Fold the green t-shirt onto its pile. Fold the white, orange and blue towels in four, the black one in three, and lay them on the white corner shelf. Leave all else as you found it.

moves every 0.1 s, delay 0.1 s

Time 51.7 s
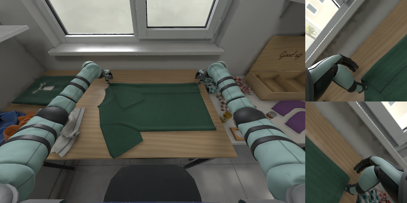C551 R582619393500600509500491600045t513510604i518568605m503568605e588582293 L423619394500600509500509400046t513490605i518432605m503432605e408580294 E500546

R500483487 L500484486
R500486483 L500485484
R500488484 L500488484
R500491487 L500491487
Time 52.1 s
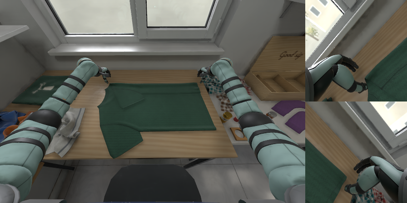C551 R581612388500599511500489599045t513510604i518568605m503568605e593585289 L423612389500599511500511401045t513490605i518432605m503432605e402581290 E500546

R499495491 L500495491
hold
hold
hold
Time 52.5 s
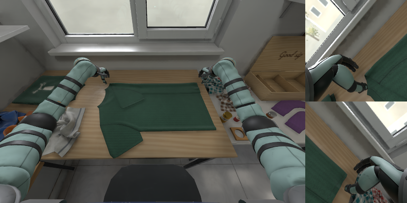C551 R581610385500599511500489599045t513510604i518568605m503568605e595586287 L423610385500599511500511401045t513490605i518432605m503432605e399582288 E500546

hold
B496499500
B484495500
R501497496 B470490501
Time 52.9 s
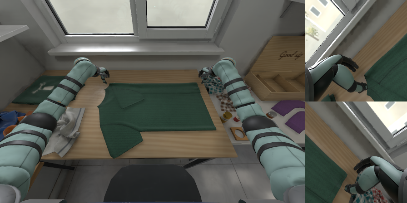C552 R581610385500599510500490599045t513510604i518568605m503568605e595586286 L423610385500599510500510401045t513490605i518432605m503432605e399581287 E500546

L503493492 B460486502
B456485501
B460487501
B472491501
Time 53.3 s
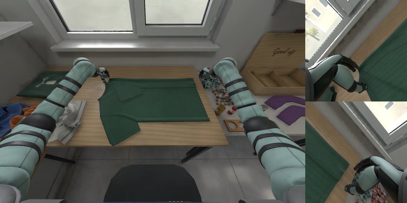C551 R582609384500599511500489599045t513510604i518568605m503568605e596586286 L423609385500599511500511401045t513490605i518432605m503432605e399582288 E500546

B487495500
hold
hold
hold
